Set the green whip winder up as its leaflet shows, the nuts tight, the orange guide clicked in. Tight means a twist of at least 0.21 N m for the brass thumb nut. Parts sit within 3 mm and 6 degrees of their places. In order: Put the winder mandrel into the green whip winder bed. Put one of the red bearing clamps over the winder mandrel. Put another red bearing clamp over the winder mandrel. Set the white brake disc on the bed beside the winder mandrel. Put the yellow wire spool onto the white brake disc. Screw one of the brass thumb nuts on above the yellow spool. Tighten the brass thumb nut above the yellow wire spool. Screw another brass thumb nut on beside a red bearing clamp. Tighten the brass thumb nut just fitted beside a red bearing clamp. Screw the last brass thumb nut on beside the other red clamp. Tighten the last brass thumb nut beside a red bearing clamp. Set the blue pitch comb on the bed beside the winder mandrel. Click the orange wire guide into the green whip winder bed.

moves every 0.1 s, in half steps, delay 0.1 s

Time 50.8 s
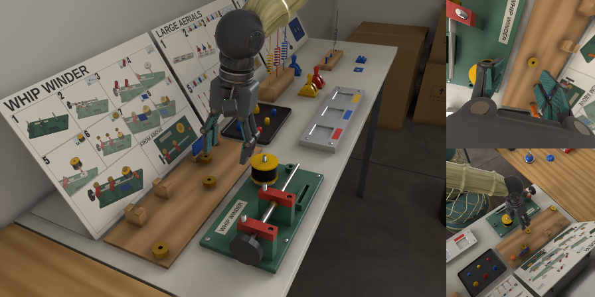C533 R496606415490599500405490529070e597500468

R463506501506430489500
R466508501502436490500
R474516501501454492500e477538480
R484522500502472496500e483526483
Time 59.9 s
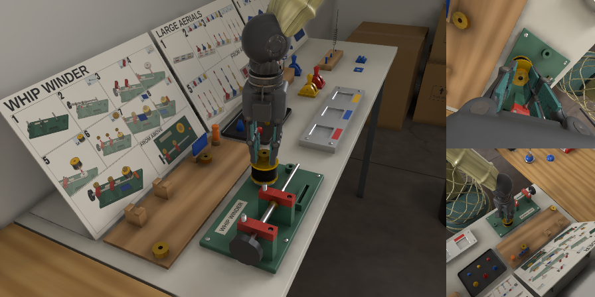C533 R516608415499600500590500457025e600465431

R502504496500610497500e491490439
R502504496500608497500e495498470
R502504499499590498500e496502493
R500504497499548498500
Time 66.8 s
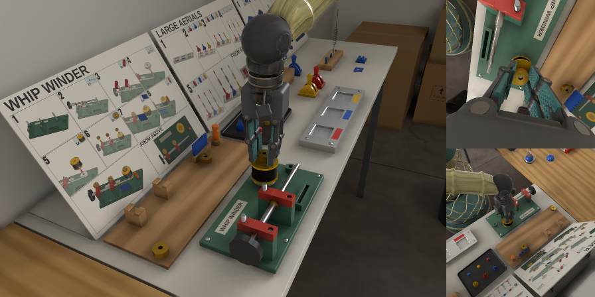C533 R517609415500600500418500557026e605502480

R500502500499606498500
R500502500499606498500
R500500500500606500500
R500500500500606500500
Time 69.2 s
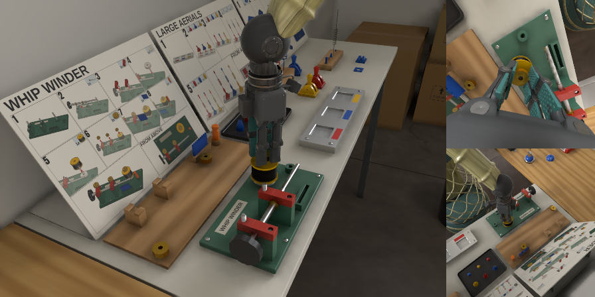C533 R516609415500600500529500404025e599464427

hold
hold
hold
R500498497500490500500
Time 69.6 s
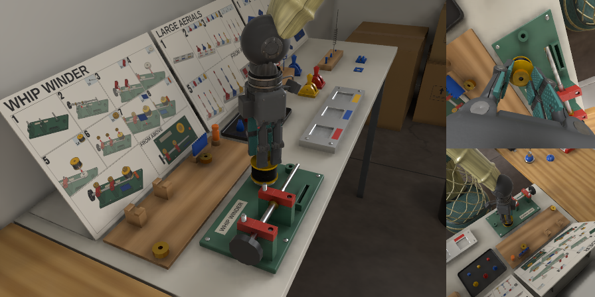C533 R516609415500600500530500405036e599465427

R500500497500450500500
R500500500500410500500e504516555
R500500503501392502500
R500500500501390502500
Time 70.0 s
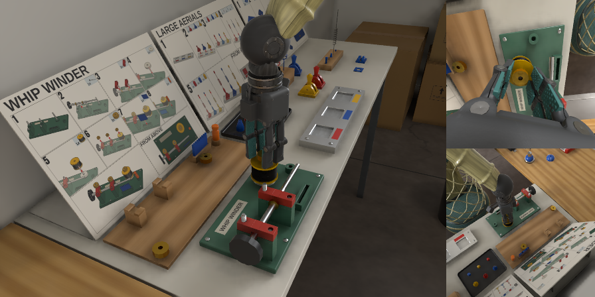C533 R516609415500600500576500435036e600467437

R500500497500390500500
R500500500500390500500
R500500500500390500500
R502500499500390500500e508536560
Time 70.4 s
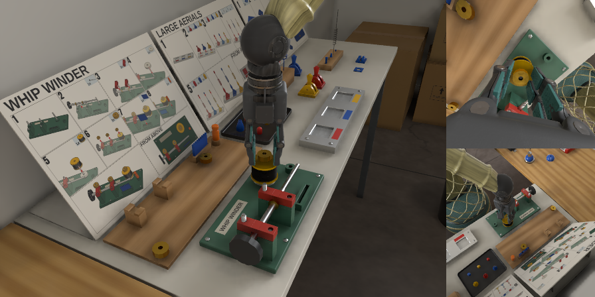C533 R517609415500600500599500511036e601475453

R500500497498390501500
R499498498498390501500
R501500502500392500500
R501500502501392502500e504538541
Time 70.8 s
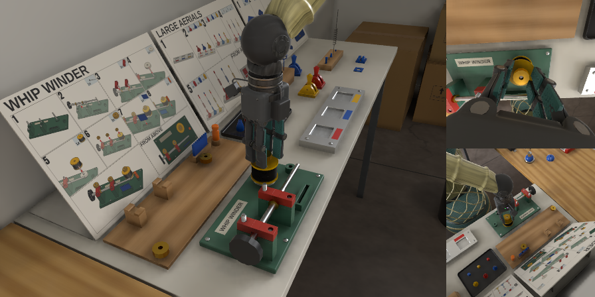C533 R517609415500600500560500580036e603484465

R499500498501390502500
R499500498500390500500
R500500500500390500500
R501502502500390500500
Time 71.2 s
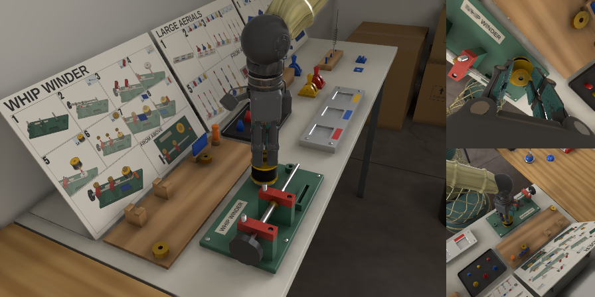C533 R516609415500600500482500598036e604492473

R502500499500392500500e504532526
R500500497500394500500
R499500498500394500500
R500500500501396502500
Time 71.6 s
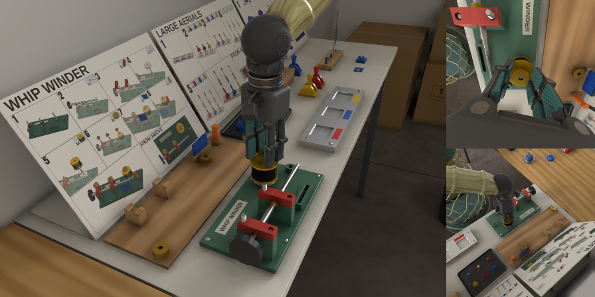C533 R516609415500600500417500556036e605500478

R500500500501396502500
R502500499500394500500
R500500500500394500500
R500500500500396500500
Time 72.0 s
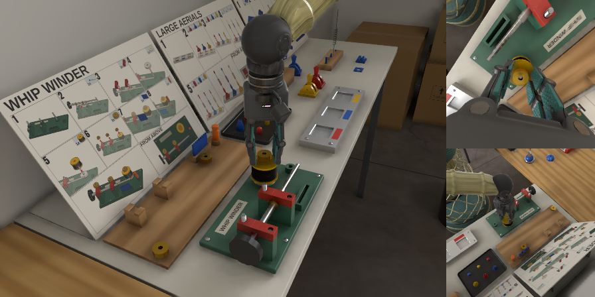C533 R517609415500600500402500481036e606506482

R500500500500396500500
R502500499501396502500
R500500500501396502500
R500500500500394500500
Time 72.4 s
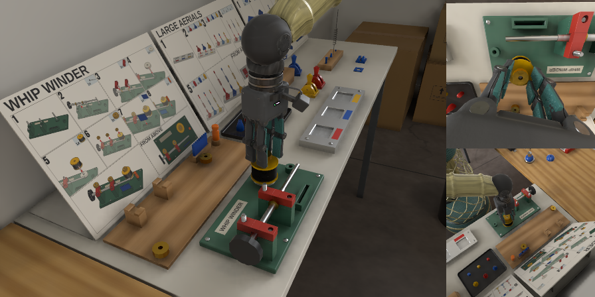C533 R517609415500600500444500417036e606511485

R500500497500394500500
R500500500501394502500
R500500500501396502500
R502500499501396502500
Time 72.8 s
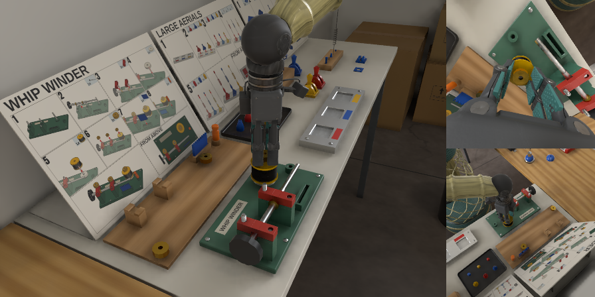C533 R517609415500600500519500402036e607516487

R500498500500412500500e502524509
R500500500502452499500
R500502500500484500500
hold
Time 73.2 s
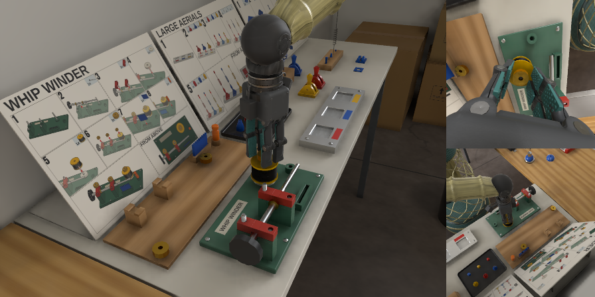C533 R517609415500600500557500418036e607519488

hold
R500498500500502500463
hold
hold
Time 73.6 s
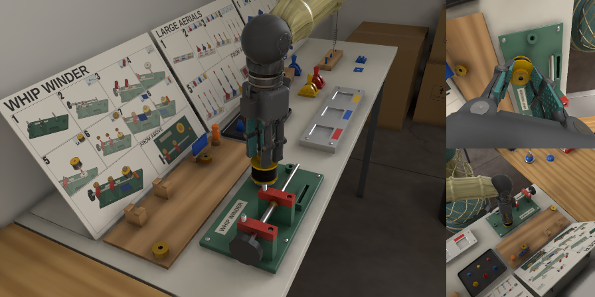C533 R517609415500600499556499417026e607519488

R500500500
R500500500500516500500e498506501
R500500500500556500500
R500500500500590500500
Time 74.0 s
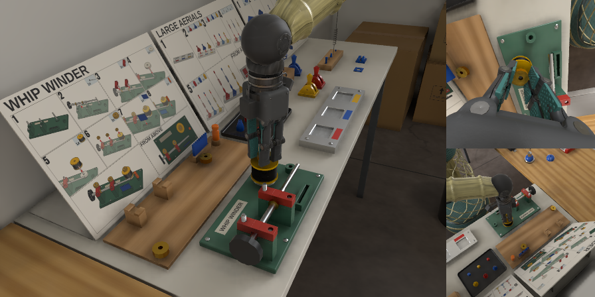C533 R517609415500600499541499409026e607519488

R500500500500604500500
R500500500499606498500
R500500500499606498500
R500500500499604498500
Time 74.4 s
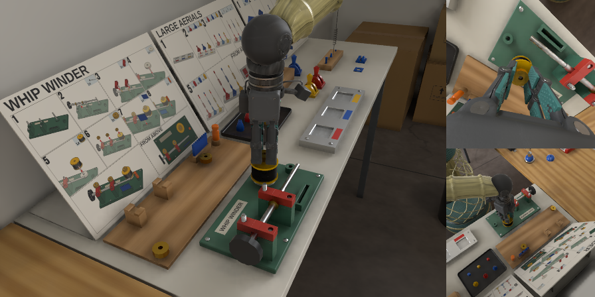C533 R517609415500600500465500406026e606515487

R500500500499604498500
R500500500499606498500
R500500500500606500500
R500500500500606500500
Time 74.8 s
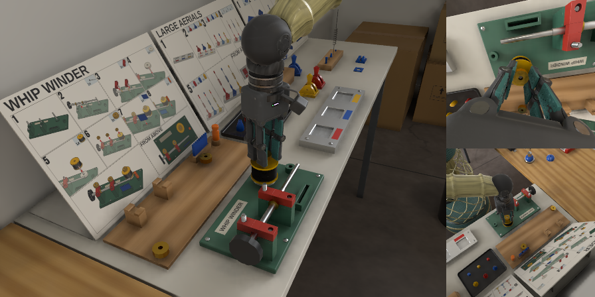C533 R517609415500600500409500458025e606511485

R500500500500606500500
R500500500499606498500
R500500500499604498500
R500500500500604500500
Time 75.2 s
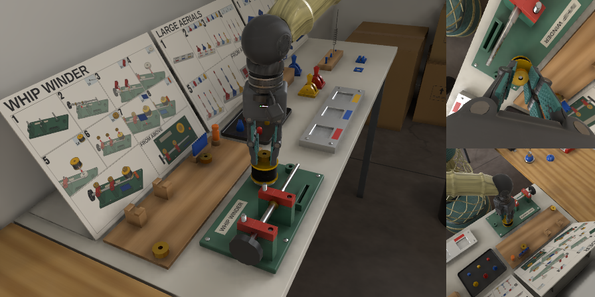C533 R517609415500600500406500534025e606506482

R500500500500606500500
R500500500500606500500
R500500500499604498500
R500500500499604498500
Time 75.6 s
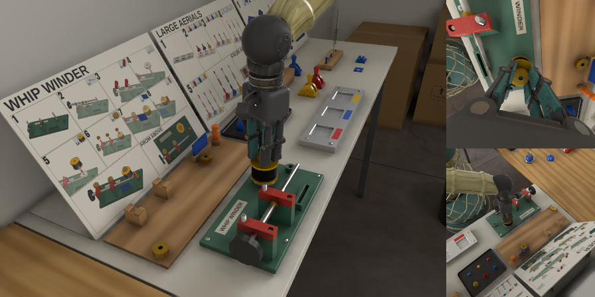C533 R517609415500600500458500591025e605500478

R500500500499606498500
R500500500499608498500
R500500500499610498500
R500502500500612500500
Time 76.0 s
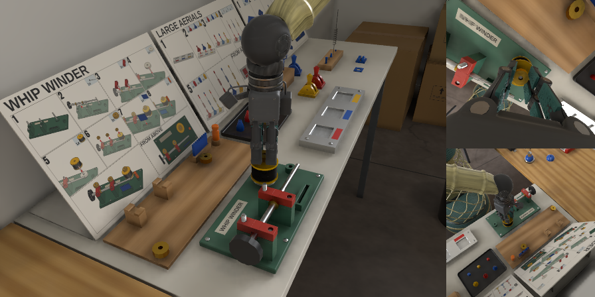C533 R517609415500600500536500593025e604493473

R500502500500610500500e495458461
R500502500500610500500
R499502498500610500500
R500502500500610500500
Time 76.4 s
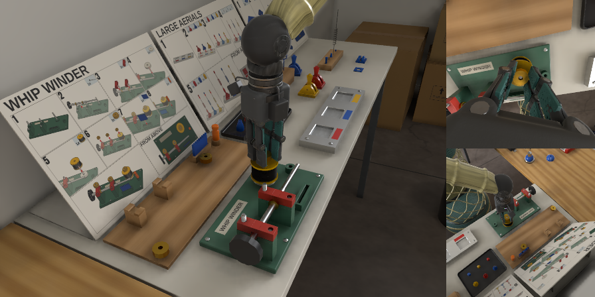C533 R517609415500600500593500537025e603484465

R500502500500610500500
R500502500500610500500
R500502500499610498500e493458437
R500502500499610498500
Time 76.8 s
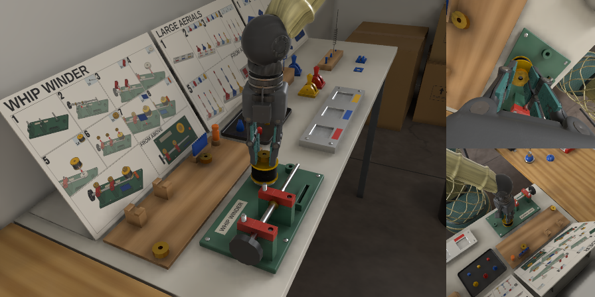C533 R517609415500600499590500457025e602476454

R499502498502600499500
R499502498502582499500
R502504499502564499500e491470426
R502504499500558497500e486460384
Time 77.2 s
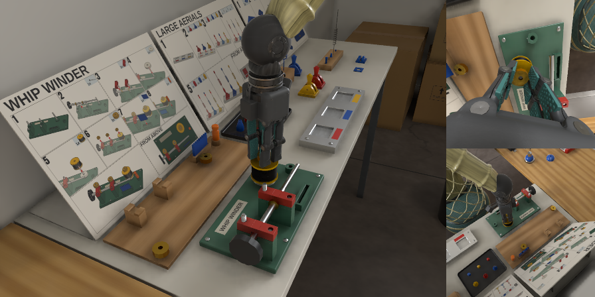C533 R517609415500600499548500412025e600469441

R500504500502542499500e489468390
R499502498502520499500
R500502500
hold
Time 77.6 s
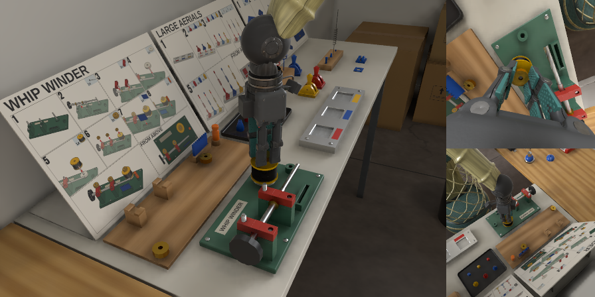C533 R516609415500600499529499404025e599465427

R500502500502498499511
hold
hold
hold
hold
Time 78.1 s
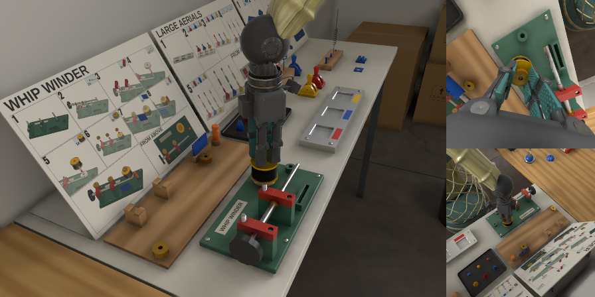C533 R516609415500600500529500404025e599465427

hold
hold
hold
hold
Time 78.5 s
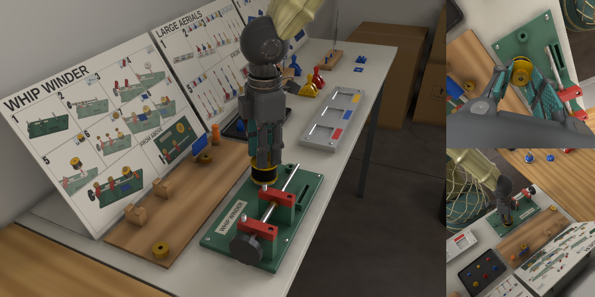C533 R516610415501600500530500404036e599465427

R499500498500472500500
R499500498500430500500
R500500500498402501500e507516563
R501500502500396503500
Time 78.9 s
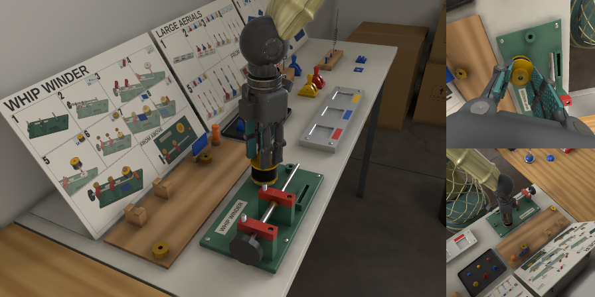C533 R516610415501600500567499426036e599467435

R502498499501396502500
R502500499500394500500
R500500500500394500500
R498500501500396500500
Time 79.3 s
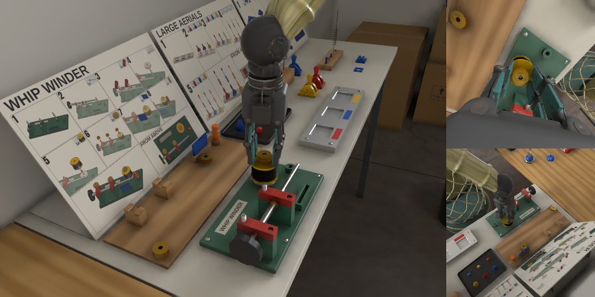C533 R517610415500600500600500496036e601473450

R499498498500396500500
R502500499500396500500e507536553
R500500500498396501500
R500500500498396501500
